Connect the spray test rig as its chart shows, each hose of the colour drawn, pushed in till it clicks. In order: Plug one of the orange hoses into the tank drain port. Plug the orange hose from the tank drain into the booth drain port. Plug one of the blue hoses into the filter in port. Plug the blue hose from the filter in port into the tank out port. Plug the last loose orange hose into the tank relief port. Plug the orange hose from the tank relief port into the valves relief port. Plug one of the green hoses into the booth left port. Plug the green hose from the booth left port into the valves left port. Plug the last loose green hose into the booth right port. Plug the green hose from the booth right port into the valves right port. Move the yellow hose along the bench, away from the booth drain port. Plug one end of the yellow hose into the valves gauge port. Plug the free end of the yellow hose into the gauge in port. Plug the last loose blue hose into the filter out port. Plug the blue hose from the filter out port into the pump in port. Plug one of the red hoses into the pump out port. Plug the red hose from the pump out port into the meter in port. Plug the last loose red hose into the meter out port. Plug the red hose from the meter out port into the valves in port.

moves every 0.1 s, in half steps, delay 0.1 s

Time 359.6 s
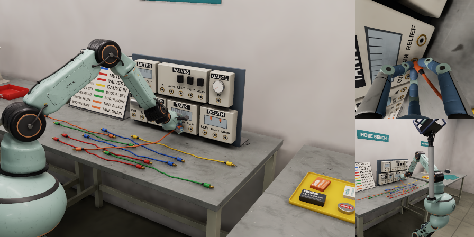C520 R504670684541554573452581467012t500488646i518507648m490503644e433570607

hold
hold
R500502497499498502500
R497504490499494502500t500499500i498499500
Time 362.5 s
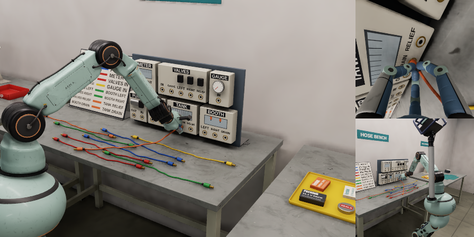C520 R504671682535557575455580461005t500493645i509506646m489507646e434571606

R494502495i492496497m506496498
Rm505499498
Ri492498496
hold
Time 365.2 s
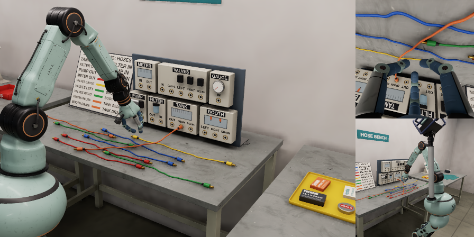C520 R454665656531592522458493591025t500479647i518510647m482510646e401541598

R424508485496568532500
R425508486496568532500
R425508486495570534500
R427506487492572537500
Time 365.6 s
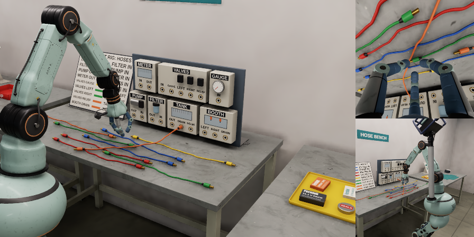C520 R437667652516598507511491599025t500479647i518510647m482510646e397540599

R427506487488574539500
R428506488487574540500
R428506488483576542500
R430506490481578545500
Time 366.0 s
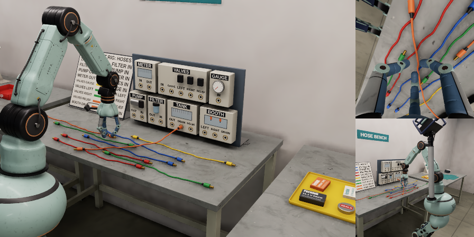C520 R420668648487599496562511578025t500479647i518510647m482510646e398542601

R434510490476580547500
R440514492472576547500
R455520496471568545500
R467528500471560541500
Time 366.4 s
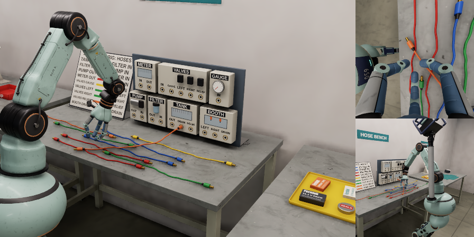C520 R406670647453588495584547529025t500479647i518510647m482510646e405548606

R479528501477546530500
R487520500484530521500
R494510501493514512500
hold
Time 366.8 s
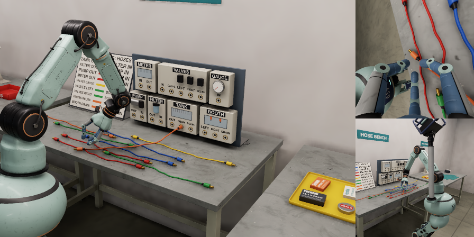C520 R402674647437578498578563502025t500479647i518510647m482510646e411554611

hold
hold
R493504500499502504500
R486508499500502510500
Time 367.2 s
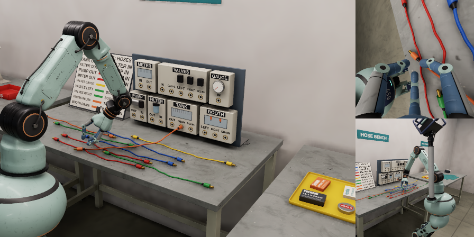C520 R402675647436577498577564502025t500479647i518510647m482510646e412555611

R477512497499500517500
R472516497500500523500
R471520498499500524500
R472524497499500522500
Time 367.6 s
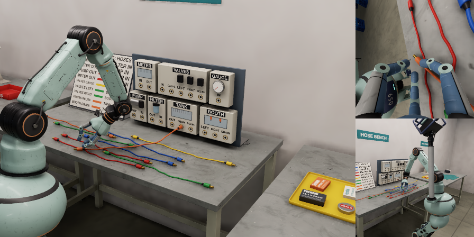C520 R396678647425566498566575501025t500479647i518510647m482510646e416561615

R483524499500500513500
R492522497
R498514486
R501506476
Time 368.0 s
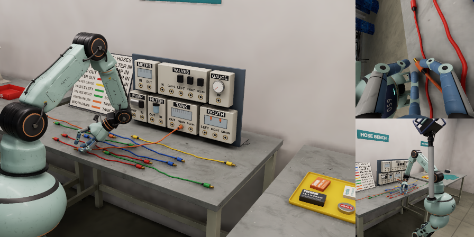C520 R393682645422562498562578502025t500479647i518510647m482510646e418566618

R503502470
R500504470i499501500
R501508483
R500510493i498503500
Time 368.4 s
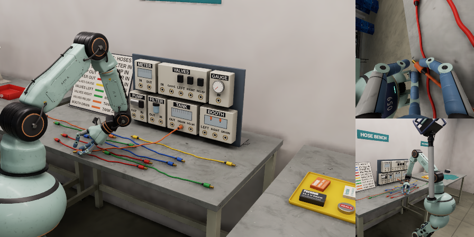C520 R394683640422562499562578502025t500479647i519507646m482510646e419565616

R500510497499500502500
Ri497507500
Ri497509501
Ri497510501
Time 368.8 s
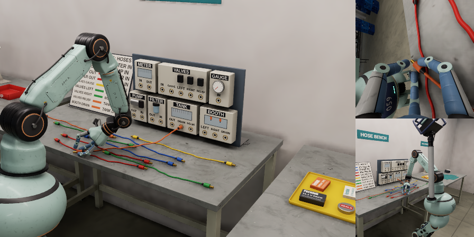C520 R394684640421562499562579502024t500479647i519504645m482509646e420566616

Rt500509500i488500501
Ri484497495m509495500
Ri483497494m515492495
Ri484496492
R499500502i480496489
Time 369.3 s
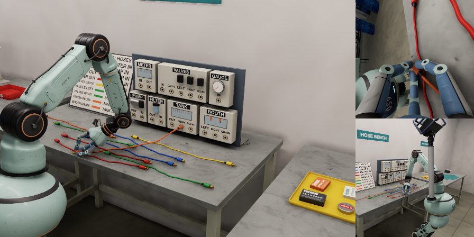C520 R394684639421562499562579501010t500488647i511502644m485506647e420566616

Rt500501500i479499488m512496494
Rt500502500
Ri482500489m515497493
Rt500502499i483500490m516496493
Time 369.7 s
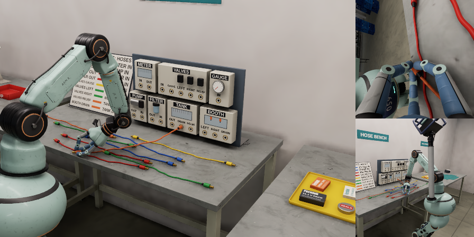C520 R394684640421562498562579501010t500488647i508501643m482506647e420566616

hold
hold
R500498500
R500494500
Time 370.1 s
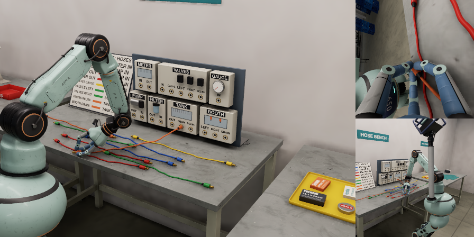C520 R394684640421562498562579501009t500489647i508501643m482506647e420566616

R500486500
R500478500
R507466500
R514458501
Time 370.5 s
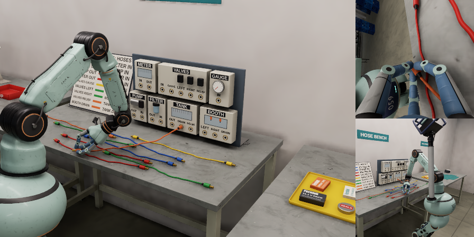C520 R394680640421562498562579501009t500489647i508501643m482506647e418563614

R516466502
R514478501
R507490500
hold
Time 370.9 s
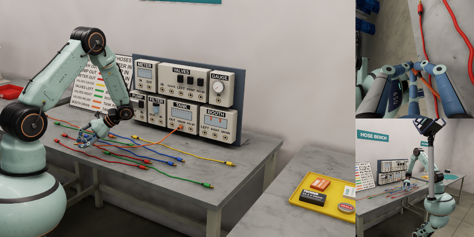C520 R397674640421562498562579501009t500489647i508502643m482506647e418559611

hold
R500500500
R503500500501498498500
R510498500504490491500
R523498500511480483500
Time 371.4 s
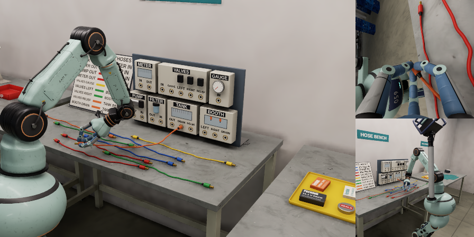C520 R397674640422563498563578503009t500489647i507502643m482506647e417559611

R542496497520460467500
R562496494527442455500
R575494494526430449500
R582496495524426448500
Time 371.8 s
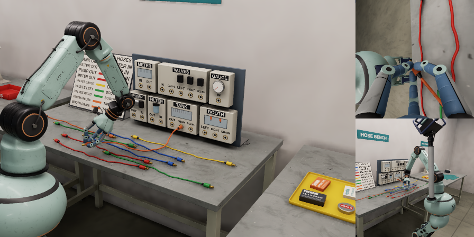C520 R409673639444582486574557537009t500489646i507502643m482506647e410552608

R586496495520426450500
R586496495515428454500
R586496495511428458500
R588498494509430462500
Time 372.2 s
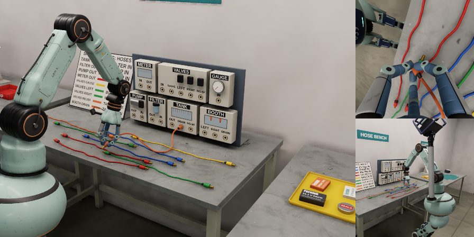C520 R428673637486597480556525579009t500489646i507502643m482506647e404546605

R588498494507434465500
R589498492503436467500
R590498493503438470500
R590498493501438473500
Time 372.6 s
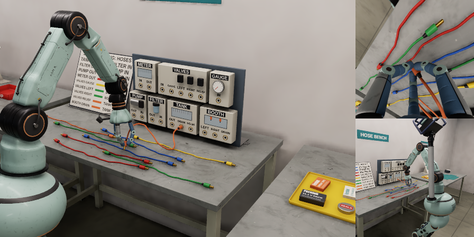C520 R449672636519597485515512598009t500489646i507502643m482506647e404544602

R590498493500442477500
R593500493500442480500
R593500493499444482500
R593498493499446484500
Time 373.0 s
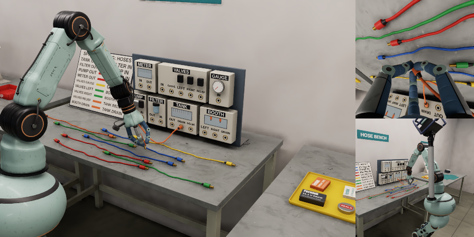C520 R469672635538592498474513596009t500489646i507502643m482506647e410545599

R592498495498446486500
R595498494496444485500
R595496494495444484500
R595496494493442482500
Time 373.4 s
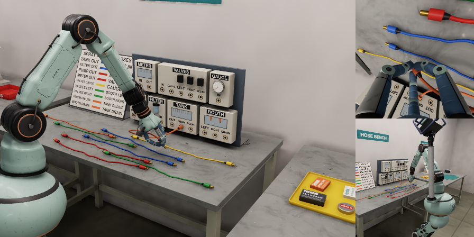C520 R489672634546588513439520577009t500489646i507502643m482506647e418549596

R596494495501440478500
R600494493507438475500
R599492495495440471500
R598492497479442464500
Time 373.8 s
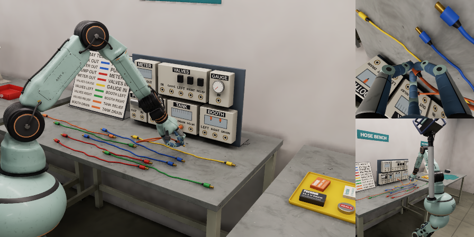C520 R510671633549580534416533544009t500489646i507502643m482506647e429555592

R594494499479444461500
R595494497485442461500
R596494495486442462500
R594496499486442462500
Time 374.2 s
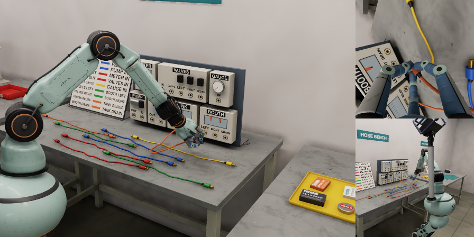C520 R530669633553572545420560500009t500489646i507502643m482506647e440564588

R582500507487442465500
R568506519485442466500
R551510529487448470500
R536514532488454476500
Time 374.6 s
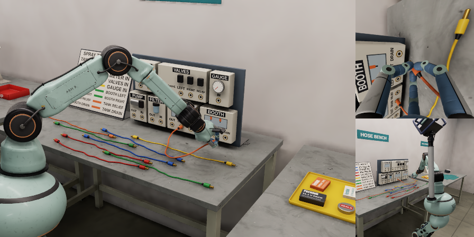C520 R546669637548565559445575462009t500489646i507502643m482506647e450577585

R523512530490464480500
R517508523494474485500
R510504513499486492500
R503502502500496497500
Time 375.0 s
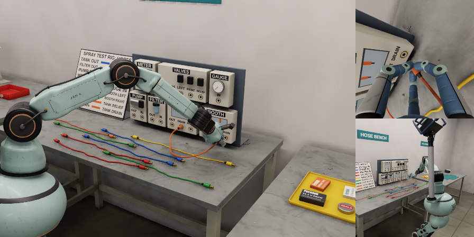C520 R550671643541564565466577446009t500489646i507502643m482506647e454586585

hold
hold
R507500510499498502500
R514498521
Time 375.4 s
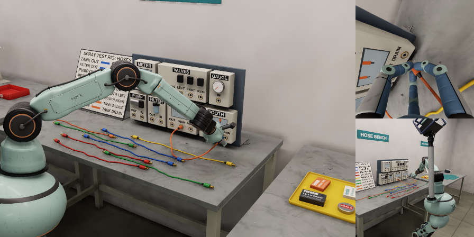C520 R551671643541563566467577446009t500489646i507502643m482506647e454587585

R516498525499498502500
R513498522
R507504520
R504506518
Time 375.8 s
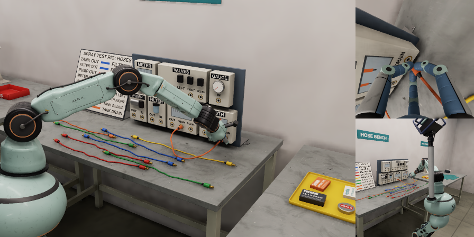C520 R554671648539565566467576445009t500489646i507502643m482506647e455591587

R505502514504502498500
R507496510506502495500t500499500
R503498510513508490500t500498501
R500502507520512487500t500497501i484497490
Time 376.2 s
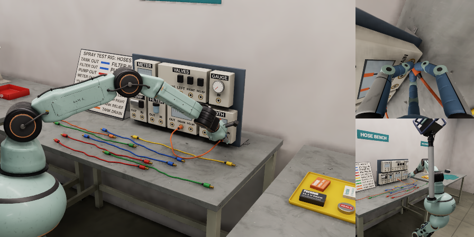C520 R555671650542561567468579448010t500489646i507504643m481506648e455592588

R502506501518504489500t500499501i484495490
R506504499514490491500
R509502502502482497500t500501500
R509498504493484502500
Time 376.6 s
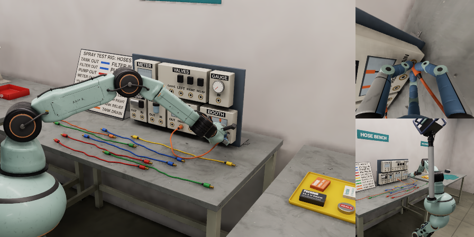C520 R555672650545550574474586457011t500487647i507504643m481506647e457595586

R505496506492498504500
R501496506499510502500
R499498504500510500500
hold
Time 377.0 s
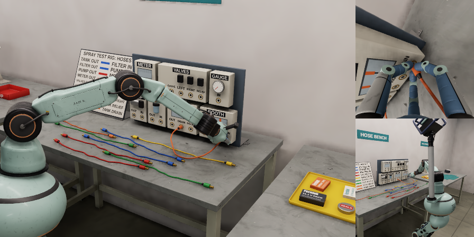C520 R555671651543554572472584454010t500488647i507503643m481506647e456594587

hold
Ri488496493m513497495
Ri496499498m505499499
Rt500499500i501501500m499501500
Rt500497500i502502500m498501500
R500500503
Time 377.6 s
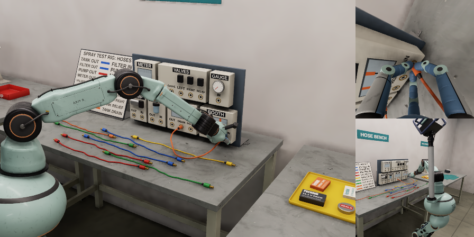C520 R555671651544554572472584454013t500488647i508504643m480507648e456594587

Ri501501500
hold
R494502495499502502500t500497501m501500500
R487504490496502502500m503499500
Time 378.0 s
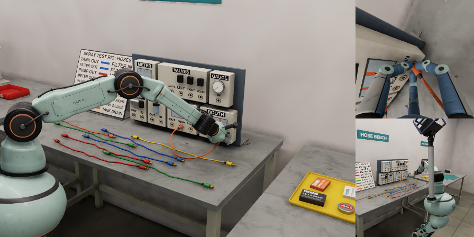C520 R555671650544555571471584454015t500486647i510504643m479507648e456593587

R484504488496504502500
R484504485496504502500t500501500m502499500
R489502492498502503500t500501500i498502500
Ri497501499
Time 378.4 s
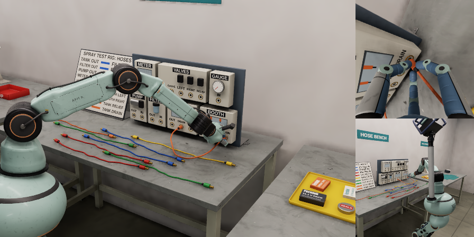C520 R552672648545557569469582452015t500485647i511505644m482506648e454589587

R500500500
hold
Rt500501499i504504503m508499499
Ri505504503
Rm508499499
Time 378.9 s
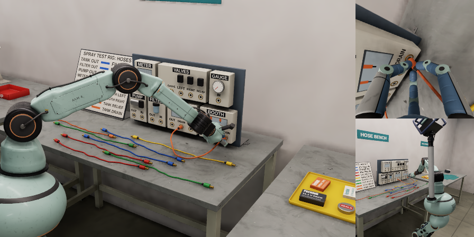C520 R552672648545557569469582452014t500485647i512507645m485506647e454589587

Rm506498499
Rt500501500i499499500m503499499
Rt500505498i494496497m506497496
Rm506497496
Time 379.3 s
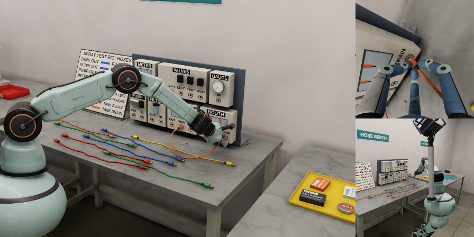C520 R552672648545557569469582452012t500486646i514508646m490505647e454589587

R502496504t500505498i494497497
R502492507t500505498i493496497m507496497
R507492510t500506498i492495497m508495496
R514496515t500506497i491494496m509494495
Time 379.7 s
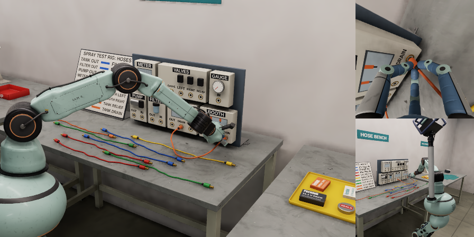C520 R552671648545557569469582452008t500489645i513508646m492505646e454589587

R514498521t500502499i494496498m506496497
R515498524
R511496521i495495497m506494497
R509496514
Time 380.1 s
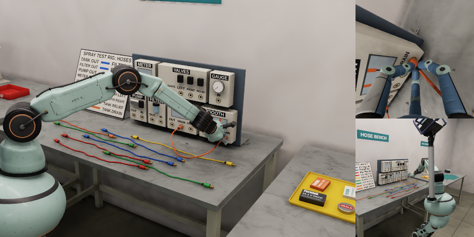C520 R553671650544558568468582452008t500492644i512510646m491509646e454590588

R509500514
R507504510
R502506501
R496504492
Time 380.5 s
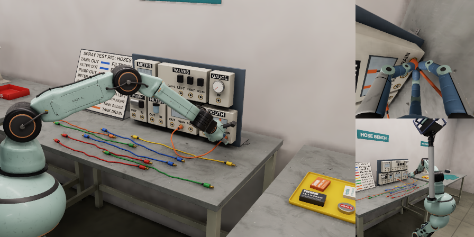C520 R553671650544558568468582452008t500491644i512510646m491508646e454590588

R496500492m506495497
Rt500502499i494498498m506497497
Rt500503498i493498497m507497496
Rt500504498i492498497m508497496
